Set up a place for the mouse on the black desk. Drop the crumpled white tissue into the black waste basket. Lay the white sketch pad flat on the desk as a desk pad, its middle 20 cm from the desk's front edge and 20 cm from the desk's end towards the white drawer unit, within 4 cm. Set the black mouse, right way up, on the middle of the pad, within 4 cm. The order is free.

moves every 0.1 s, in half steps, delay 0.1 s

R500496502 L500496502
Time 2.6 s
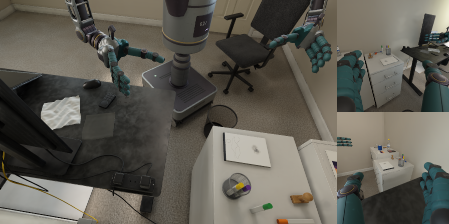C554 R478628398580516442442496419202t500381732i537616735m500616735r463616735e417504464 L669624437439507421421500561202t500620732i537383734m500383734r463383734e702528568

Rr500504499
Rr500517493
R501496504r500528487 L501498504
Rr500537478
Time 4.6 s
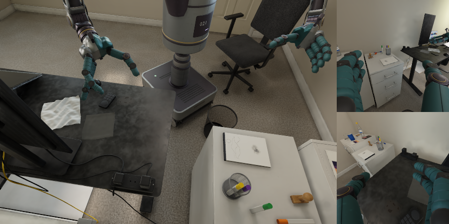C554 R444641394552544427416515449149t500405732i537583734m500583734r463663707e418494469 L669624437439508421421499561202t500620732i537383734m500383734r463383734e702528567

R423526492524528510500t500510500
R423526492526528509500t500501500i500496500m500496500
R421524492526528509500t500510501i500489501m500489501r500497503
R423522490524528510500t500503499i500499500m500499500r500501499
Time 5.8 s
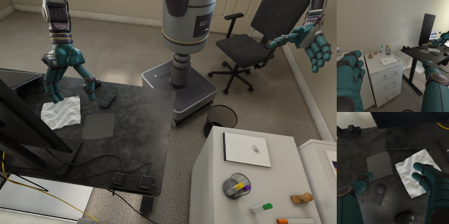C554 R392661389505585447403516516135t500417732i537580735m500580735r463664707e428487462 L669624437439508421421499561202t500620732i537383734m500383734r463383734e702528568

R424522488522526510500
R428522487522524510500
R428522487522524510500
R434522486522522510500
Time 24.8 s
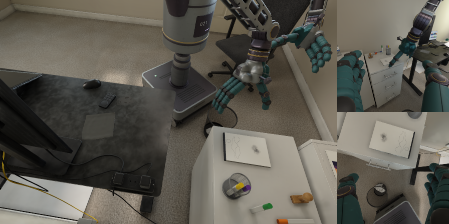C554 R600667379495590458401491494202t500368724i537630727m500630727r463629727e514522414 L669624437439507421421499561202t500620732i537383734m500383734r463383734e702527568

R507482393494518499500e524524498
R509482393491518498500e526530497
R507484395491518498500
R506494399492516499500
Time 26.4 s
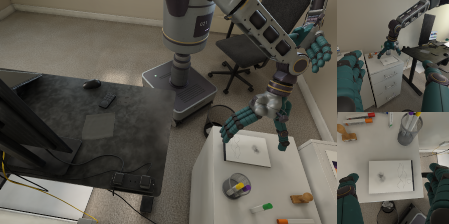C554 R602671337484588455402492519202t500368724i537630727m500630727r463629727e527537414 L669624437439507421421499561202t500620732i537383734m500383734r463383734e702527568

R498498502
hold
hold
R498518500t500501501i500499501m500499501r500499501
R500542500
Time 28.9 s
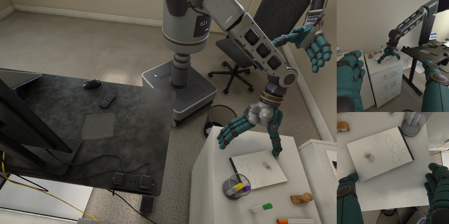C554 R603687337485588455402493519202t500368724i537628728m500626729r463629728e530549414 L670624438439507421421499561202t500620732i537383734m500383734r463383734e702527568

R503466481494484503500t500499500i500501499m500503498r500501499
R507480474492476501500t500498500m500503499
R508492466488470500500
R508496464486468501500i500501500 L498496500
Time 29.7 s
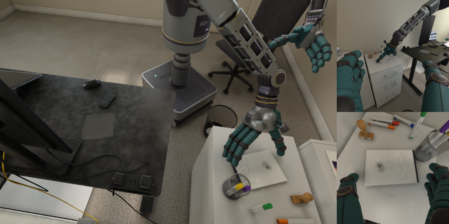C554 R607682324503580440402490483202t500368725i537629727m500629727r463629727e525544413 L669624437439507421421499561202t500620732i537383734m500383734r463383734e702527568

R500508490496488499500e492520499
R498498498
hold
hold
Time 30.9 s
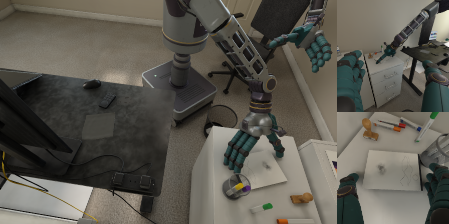C554 R608686321509578438403492475202t500368724i537629727m500629727r463629727e521548413 L669624437439507421421499561202t500620732i537383734m500383734r463383734e701527568

Rr500499501
R498506502499500504500t500504502i500497502m500497502r500497502
R498502502t500509506i500491506m500491506r500491506
R498498502t500512508i500487507m500488507r500487508
R498496502t500513507i500487505m500487505r500485507
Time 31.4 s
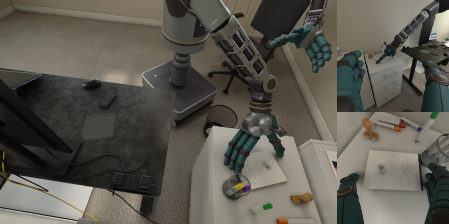C554 R608686321509578438404492475202t500369726i537624731m500624731r463628729e521548413 L669624437439507421421499561202t500620732i537383734m500383734r463383734e701527568

R496494501t500514505i500487502m500487502r500484505
Rt500513503i500493501m500494501r500485503
Rt500508502i500495500m500495500r500503499
R498502502m500498500
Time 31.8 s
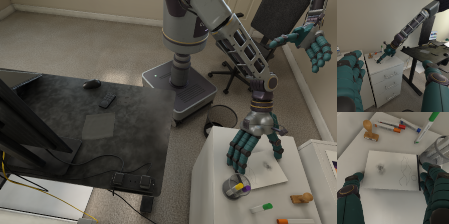C554 R608685321509578438404491475201t500381731i537610735m500610735r463614733e522547413 L669624437439507421421499561202t500620732i537383734m500383734r463383734e701527568

Rt500496499r500494502
Rt500503502i500495502m500496502r500485504
Rt500512505i500491503m500492503r500482505
Rt500516506i500491503m500491503r500484505
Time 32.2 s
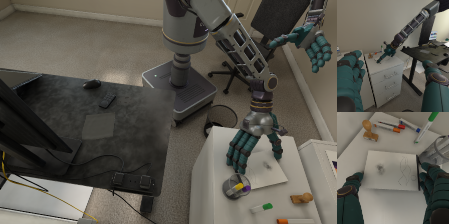C554 R608685321509578438404491475197t500381731i537605735m500606736r463614734e522547413 L669624437439507421421499561202t500620732i537383734m500383734r463383734e701527568

Rt500520507i500489501m500489501r500482503
Rr500481503
Ri500494500r500480504
R494504503t500518505i500497499m500497499r500478504
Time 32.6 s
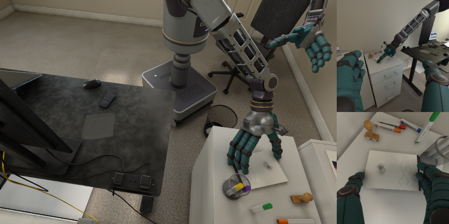C554 R608685321509578438404491475182t500384733i537594737m500594738r463613733e521547413 L669624437439507421421499561202t500620732i537383734m500383734r463383734e701527568

R486504513501500504500t500515504i500499499m500499499r500480504
R474504525501498504500t500511503i500502499m500502499r500481504
R461504542503492504500t500507502i500505499m500505499r500483504
R453504553503486506500t500504502i500506499m500506499r500485504
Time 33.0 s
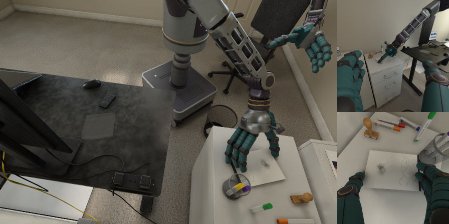C554 R606685324510578439404492473181t500384733i537592736m500593737r463613732e519545412 L669624437439507421421499561202t500620732i537383734m500383734r463383734e702527568

R448504560505482505500t500503501i500506499m500506499r500487503e447476498
R447504563507482505500t500503501e447476500 L498496500
R445506563507482507500t500503501i500503499m500503499r500491502e447476502
R445506563507482507500t500503501i500503499m500502499
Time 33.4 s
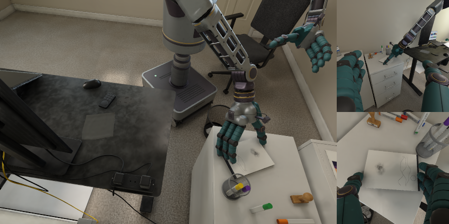C554 R596685336517580442408491461191t500380731i537598735m500599736r463610733e506539412 L669624437439507421421499561202t500620732i537383734m500383734r463383734e701527568

R445504563509482504500m500502499r500493502
R443504564509482504500t500504502
R445504563507480507500t500504502
R447504563507480507500t500504502m500501500e463472509
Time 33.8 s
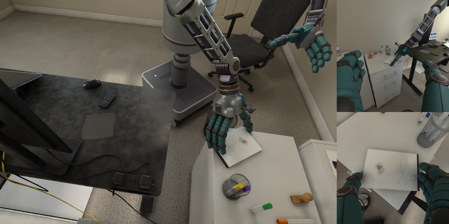C554 R585685350523583448414492449195t500379731i537601735m500601735r463610733e493532413 L669624437439507421421499562202t500620732i537383734m500383734r463383734e701527568

R447502563507482507500i500501500e461476509
R448502560507484505500
R458500548507486503500t500506502i500500501m500499500
R468502538507490503500t500509503i500498500r500493502
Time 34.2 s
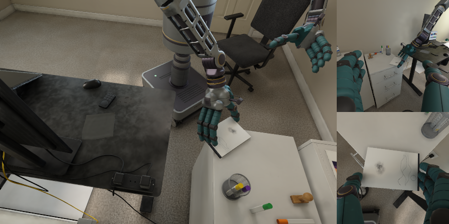C554 R575686362527585454422492438196t500378731i537601735m500602735r463610733e481527416 L669624437439507421421499562202t500620732i537383734m500383734r463383734e701527568

R482500522t500510504i500498501m500498501
R494500509502498502500t500508503i500498500r500491502
Rt500506502
Rr500490503
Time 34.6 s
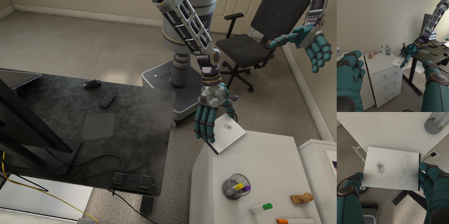C554 R572686366528586457424492435192t500381731i537599735m500601735r463611732e478525417 L669624437439507421421499561202t500620732i537383734m500383734r463383734e701527568

Rt500504502r500493502
Rt500502501r500498501
R496498503t500500501i500501500m500501500r500501500
R498496502t500499500i500502500m500502500r500502500
R498494502t500499500i500503500m500503500r500502500
Rt500498500i500504500m500503500r500502500
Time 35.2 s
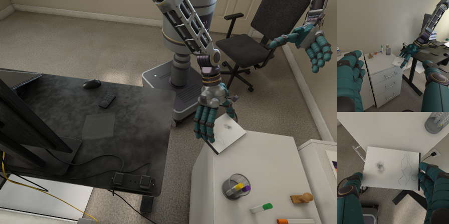C554 R572686366528586458424492435195t500378731i537600735m500601735r463613732e479524417 L669624437439507421421499561202t500620732i537383734m500383734r463383734e701527568

Rt500495498i500508500m500508500r500506500
R502496498505502503500t500490495i500515499m500516498r500510499
R503496495509502506500t500487492i500522494m500520494r500512496
R507494493516504511500t500490492i500519492m500517492r500509495
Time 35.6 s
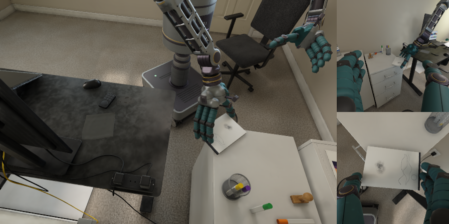C554 R572686366527587458424493436202t500374729i537610735m500612735r463620732e481523417 L669624437439507421421499561202t500620732i537383734m500383734r463383734e701527568

R509494492519504513500t500496495i500512494
R511494492519504513500t500500499e621446504
R508492490514504512500t500502502e609458508
R506490491512504512500t500502502e587476506
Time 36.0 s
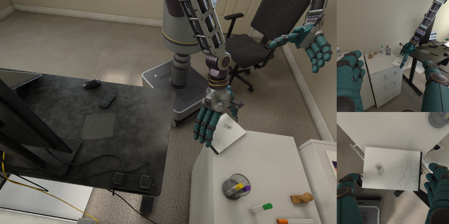C554 R573686364520593469422495437202t500366723i537628728m500628727r463629727e499512417 L669624437439507421421499561202t500620732i537383734m500383734r463383734e701527568

R506492491512504512500e562494503
R510494488517504513500e523526492
R514496485521504514500
R512498488525506516500
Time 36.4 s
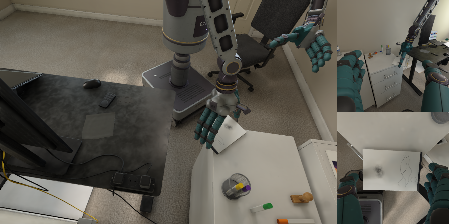C554 R575685362512597478421496439202t500368724i537629728m500629727r463629727e510510417 L669624437439507421421499561202t500620732i537383734m500383734r463383734e701527568

R512498488525506516500
R510506490521504512500
R507518493514504508500
R502520498507502505500
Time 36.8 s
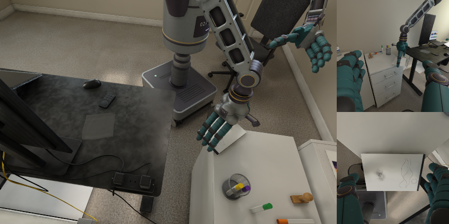C554 R578685359501600496419499442202t500368724i537629728m500629727r463629727e511523414 L669624437439508421421499561202t500620732i537383734m500383734r463383734e701527568

R498508500
hold
hold
hold
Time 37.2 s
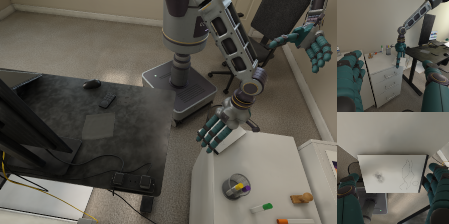C554 R578689359499600500418499442202t500368724i537629728m500629727r463629727e512528413 L669624437439508421421499561202t500620732i537383734m500383734r463383734e701527568

hold
Rt500504503i500496503m500498502r500498502
Rt500510506i500490506m500492505r500492505
Rt500513507i500487506m500489507r500488507
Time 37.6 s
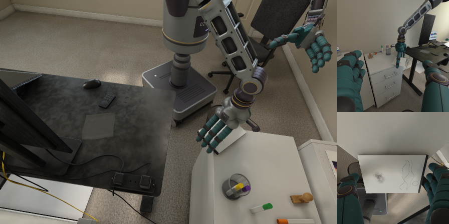C554 R578688359499600499418499442202t500370726i537627729m500628728r463628728e512528413 L669624437439507421421499561202t500620732i537383734m500383734r463383734e701527568

Rt500513505i500486504m500488506r500488506
Ri500489502m500489503r500489504
Rt500501500i500505499m500489502r500491502
Rt500493497i500497502m500499501r500498501
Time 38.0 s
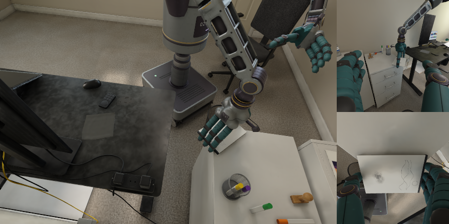C554 R578689359499600499418499442202t500380730i537615733m500615734r463615734e512528413 L669624437439507421421499561202t500620732i537383734m500383734r463383734e702527568

Rt500507502i500490503m500496502r500495502
Rt500522507i500481505m500491504r500491504
Rt500529509i500482505m500483505r500483505
hold
Rt500533510i500477503m500479503r500479503
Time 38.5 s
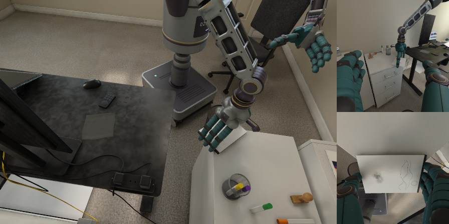C554 R578688359499600500418499442202t500379730i537612735m500612736r463612736e512528413 L669624437439507421421499561202t500620732i537383734m500383734r463383734e702527568

Ri500478503m500480503
Rm500482503r500482503
Ri500481504m500484504
R500494502
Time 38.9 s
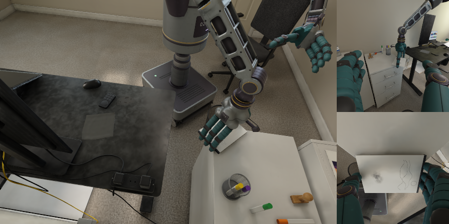C554 R578688359499600500418499442202t500377730i537609734m500609735r463609735e512528413 L669624437439507421421499561202t500620732i537383734m500383734r463383734e702527568

R500480502
R498460500
R490440502498502500500
R475432507500506500500
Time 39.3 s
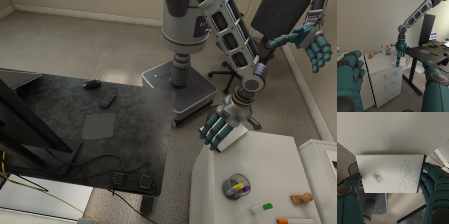C554 R577684359499600499418499443202t500377730i537609734m500609735r463609735e511525414 L669624437439507421421499561202t500620732i537383734m500383734r463383734e702527568

R446440516502510500500
R420458521502514500500
R403478526502518500500
R397490527502520500500e445470512
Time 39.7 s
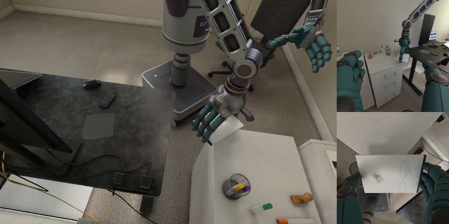C554 R565673362499600498413498450202t500377730i537609734m500609735r463609735e503513416 L669624437439507421421499562202t500620732i537383734m500383734r463383734e702527568

R393496528504520499500e446474514
R393496528504520501500e446478514
R393494528502520502500e446478516 L498496502
R395494528502520502500e448480518
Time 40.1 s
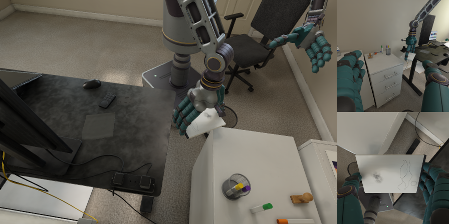C554 R543673368499600498407499464202t500377730i537609734m500609735r463609735e490504421 L669624437439507421421499562202t500620732i537383734m500383734r463383734e702527568

R396494530502520502500e448482518
R398494529502520502500e451482519
R397494527502520502500e451484519
R397494527502518502500e451486521
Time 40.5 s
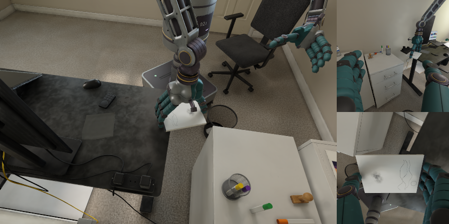C554 R520673374499600498402499479202t500377730i537609734m500609735r463609735e478497426 L669624437439507421421499562202t500620732i537383734m500383734r463383734e702527568

R396494530502518502500e453486523
R396494530502520500500e453488523
R396494530502520500500
R396494530502520502500
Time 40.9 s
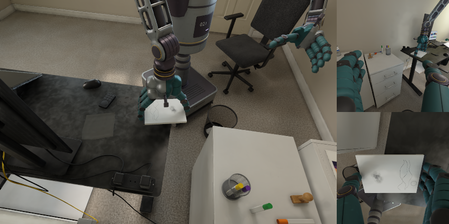C554 R501673380499600499400499491202t500377730i537609734m500609735r463609735e467492432 L669624437439507421421499562202t500620732i537383734m500383734r463383734e701527568

R398494529502520502500
R399498527500520502500
R405512526500518502500
R421528525502516502500
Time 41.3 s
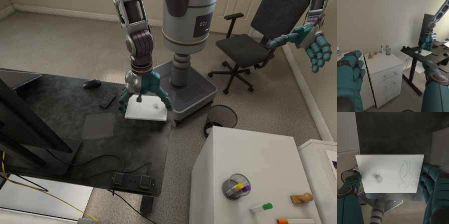C554 R476673386499600500400499508202t500377730i537609734m500609735r463609735e456490438 L669624437439507421421499562202t500620732i537383734m500383734r463383734e702527568

R448546518502510502500
R475552507
R494546503
R502530502498500502500
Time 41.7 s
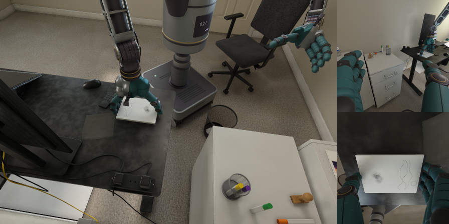C554 R466684389499600501401499514202t500377730i537609734m500609735r463609735e450497438 L669624437439508421421499561202t500620732i537383734m500383734r463383734e701527568

R502510502
Rt500537511i500477504m500480504r500480504
hold
hold
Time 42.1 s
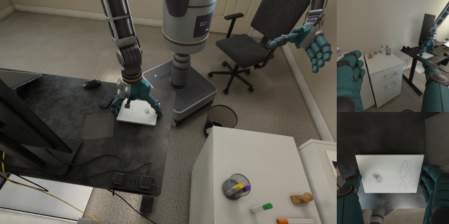C554 R466687389498600501401498515202t500376730i537609734m500609735r463609735e451500435 L669624437439508421421499561202t500620732i537383734m500383734r463383734e702527568

R500498502498500498500t500535511i500479504m500482504r500482504
R500496502t500525509i500490503m500492502r500492502
R501494504500500498500t500507503i500507499m500507498r500507498
R500490502t500495498i500517496m500516495r500517495
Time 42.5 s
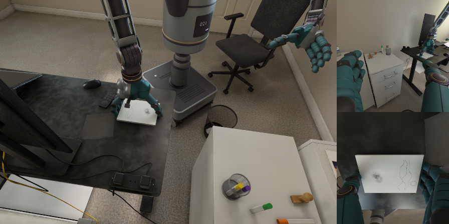C554 R466687389498600500401498515202t500376730i537609734m500609734r463609734e452500435 L669624437439508421421499561202t500620732i537383734m500383734r463383734e702527568

R498474502t500493496i500515496m500516495r500516495
R499454504t500491495i500512496m500512496r500512496
R495434507t500496497i500504498m500504498r500504498
R490424510t500500499e496448533
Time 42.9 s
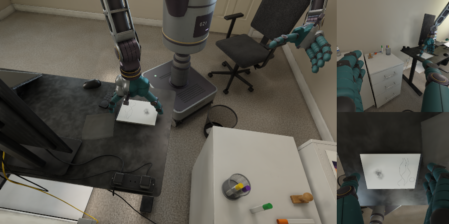C554 R466681389499600500401499515202t500371727i537626729m500626729r463627729e450496438 L669624437439507421421499561202t500620732i537383734m500383734r463383734e702527568

R480424514t500501500i500499500m500499500r500499500e493450538
R481434516e487460537
R486460511
hold
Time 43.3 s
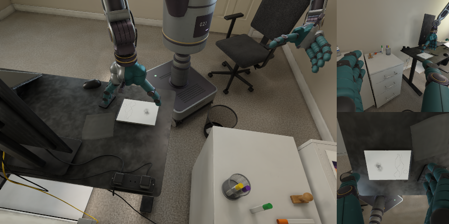C554 R463666392499600499401499515202t500371726i537626729m500626729r463626729e449484447 L669624437439507421421499561202t500620732i537383734m500383734r463383734e701528568

hold
hold
hold
Rt500501501i500506498m500499501r500506498
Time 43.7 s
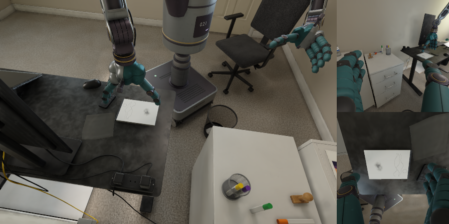C554 R462666391499600500401499515202t500372726i537626729m500626729r463626729e448483448 L669624437439508421421499561202t500620732i537383734m500383734r463383734e701527568

Rt500504503i500514494m500496503r500519491
Rt500507504i500524488m500493504r500525487
Rt500508505i500527484m500492505r500529482
Rr500517489
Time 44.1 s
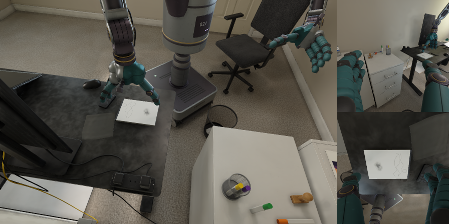C554 R462666392499600500401499515202t500376729i537645721m500621732r463647719e448483448 L669624437439508421421499561202t500620732i537383734m500383734r463383734e701527568

Ri500513490r500512491
Ri500508493
Rr500503497
R497496505500502500500t500503500m500497500
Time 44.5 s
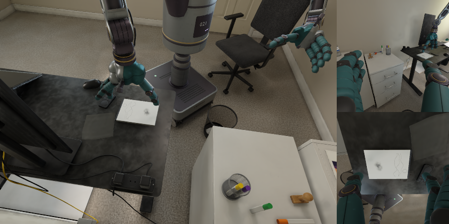C554 R462666392499600500401499515202t500380732i537662708m500617735r463663707e448483448 L669624437439508421421499561202t500620732i537383734m500383734r463383734e701527568

R483494515498508502500t500509500m500491500
R467494529494516503500t500511500m500489500
R452492539492524503500t500510499m500490499
R444492547493528505500t500508499m500490499
